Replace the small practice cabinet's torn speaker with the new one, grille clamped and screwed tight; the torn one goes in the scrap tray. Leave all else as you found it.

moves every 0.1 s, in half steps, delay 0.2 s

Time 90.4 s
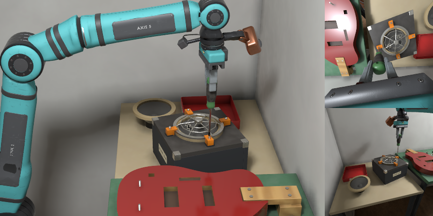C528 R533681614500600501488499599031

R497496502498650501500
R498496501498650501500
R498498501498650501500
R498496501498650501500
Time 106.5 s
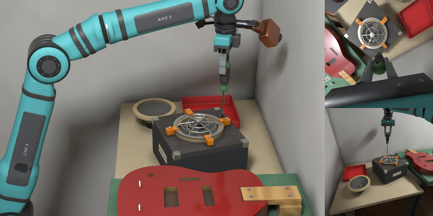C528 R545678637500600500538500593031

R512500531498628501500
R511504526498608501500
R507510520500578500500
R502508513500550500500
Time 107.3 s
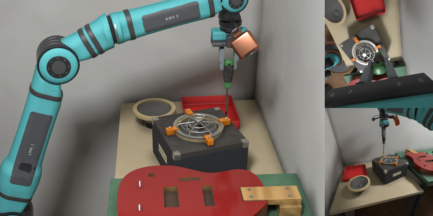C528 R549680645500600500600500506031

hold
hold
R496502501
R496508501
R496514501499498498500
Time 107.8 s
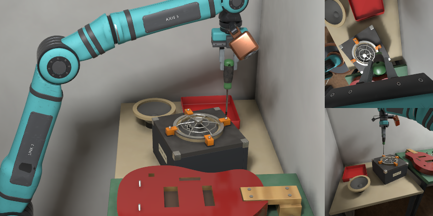C528 R549680645500600500600500504031

R497516500499490498500
R497512500500452500500
R496506501500410500500
R496502501500374500500
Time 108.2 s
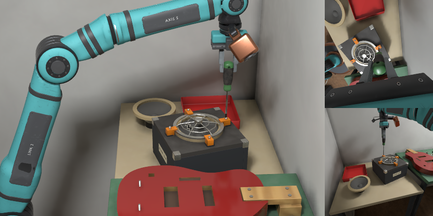C528 R549682645500600500600500505031

R496502501500358500500
R494500499500352500500
R496500498500350500500
R496500498500348500500
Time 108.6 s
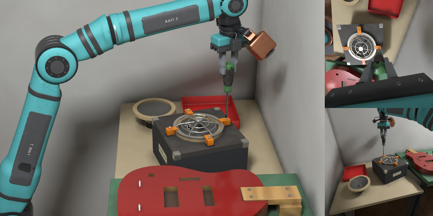C528 R549683645500600500582500558031

R496500498501348502500
R496500498501348502500
R497500500501350502500
R497500500501350502500
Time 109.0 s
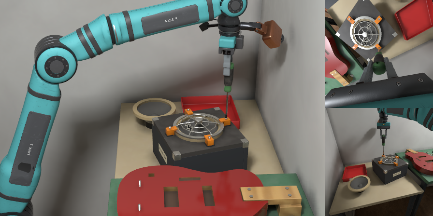C528 R548683645500600500514500599031

R497500500501348502500
R497500500501348502500
R499500498501348502500
R499500498501350502500
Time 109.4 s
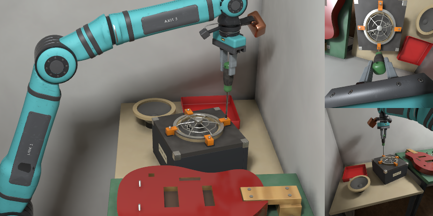C528 R548683645500600500437501578031

R499500498501350502500
R498500501501348502500
R498500501498348501500
R498500501498348501500
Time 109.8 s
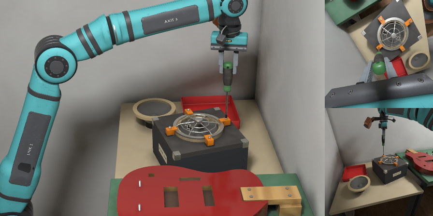C528 R549683644500600500400500507031

R498500501498350501500
R498500501498350501500
R498500501498356501500
R497500502498394501500
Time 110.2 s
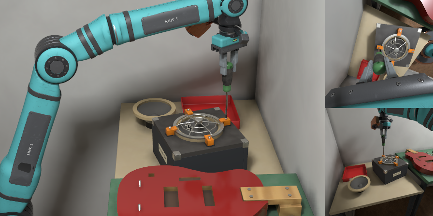C528 R549683644501600500427500431031

R497500502498438501500
hold
hold
hold
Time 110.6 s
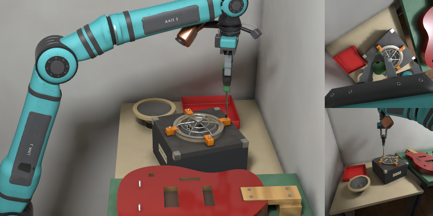C528 R549683645500600500482500402031

hold
R497494500500510500500
R497488500500526500500
R497486500500564500500
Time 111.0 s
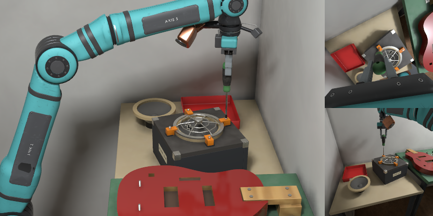C528 R549683645500600500486500401031

R496488498500602500500
R497492500500630500500
R497494500500642500500
R496496501502646499500
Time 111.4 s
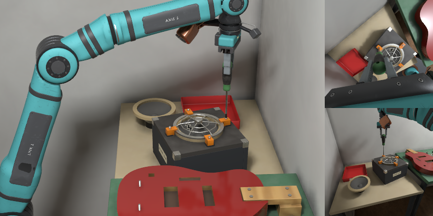C528 R549682645500600499460499408031

R494496499502648499500
R494496499502650499500
R494496499502650499500
R496496501500650500500
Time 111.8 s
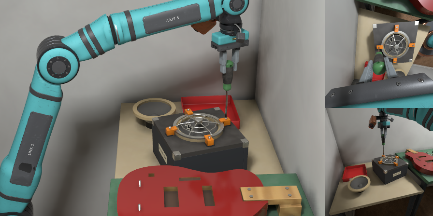C528 R549682644499600500407499463031

R496496501500650500500
R496496501499650498500
R496496501499650498500
R495496503499650498500
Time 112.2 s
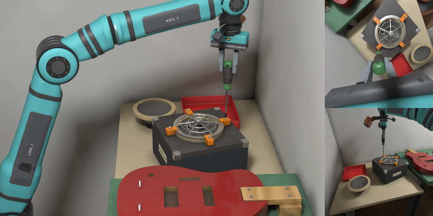C528 R549682644499600500409499542031

R495496503499650498500
R497498502500650500500
R497498502500650500500
R498496501500650500500
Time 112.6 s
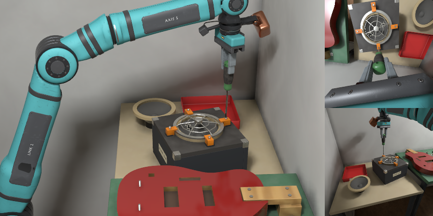C528 R548682645500600501469499595031

R498496501498650501500
R498496501498650501500
R498498501498650501500
R498496501498650501500
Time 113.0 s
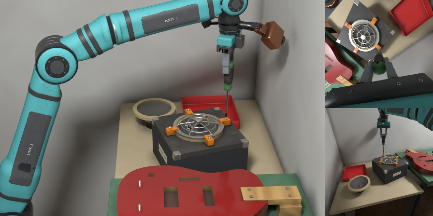C528 R549682645500600501548499588031

R498496501498650501500
R498496501498644501500
R498504501498610501500
R496508501500560500500
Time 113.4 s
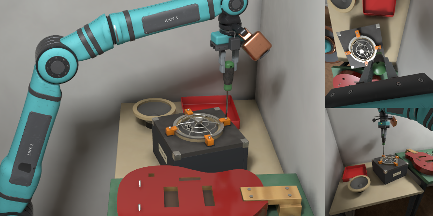C528 R549682645500600501597500526031

R496510501500486500500
R496504501500422500500
R496500501500378500500
R496500501500358500500
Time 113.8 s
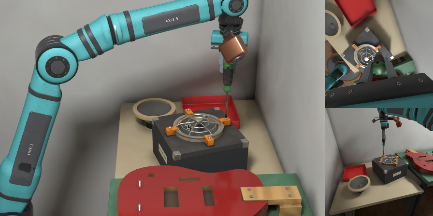C528 R549683645500600500599500483031

R496500501500350500500
R494500499500348500500
R494500499500346500500
R496500498502346499500
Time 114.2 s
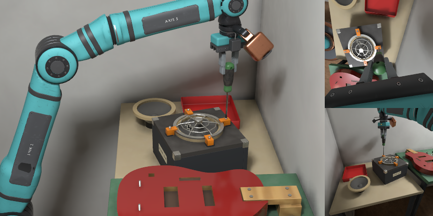C528 R549683645500600500587500550031

R496500498503346500500
R496500498501346502500
R497500500500346500500
R497500500500346500500
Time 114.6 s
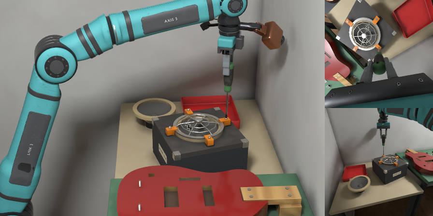C528 R548683645500600500522500598031

R497500500501346502500
R499500498501346502500
R499500498501346502500
R499500498501346502500
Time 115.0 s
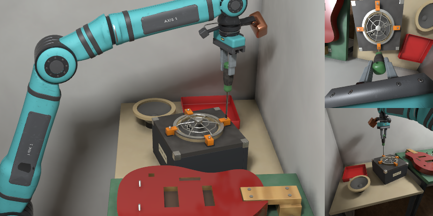C528 R548683645500600500442501582031

R497500500501346502500
R498500501501346502500
R498500501500346500500
R498500501500346500500
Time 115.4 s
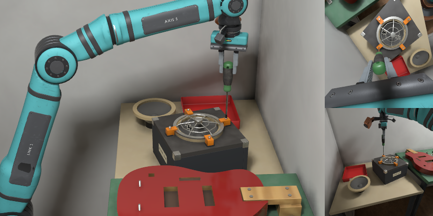C528 R549683644500600500401500512031

R498500501498346501500
R498500501498346501500
R500500503498350501500
R497500502498384501500
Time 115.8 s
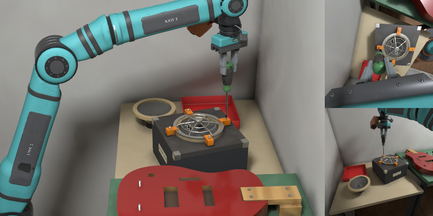C528 R549683644501600500424500435031

R497500502498428501500
hold
hold
hold
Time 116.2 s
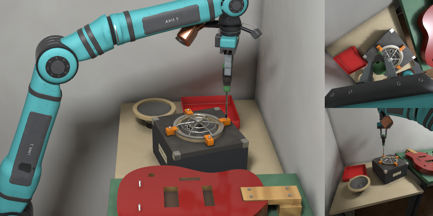C528 R549683645500600500481500402031

hold
R497494500500510500500
R497488500500526500500
R496486498500564500500
